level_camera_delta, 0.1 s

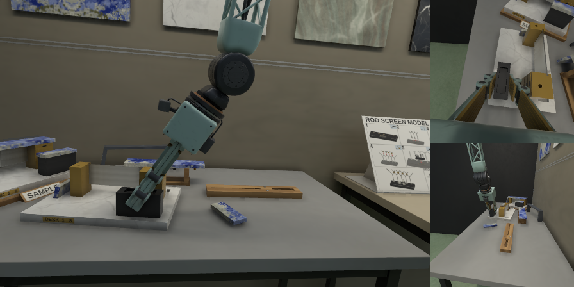R -156 234 542, -54 84 0, 0 0 100, 35. Camera 1151, 1 19 98, 100 -7 0

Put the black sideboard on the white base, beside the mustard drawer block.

R500501500500500500516
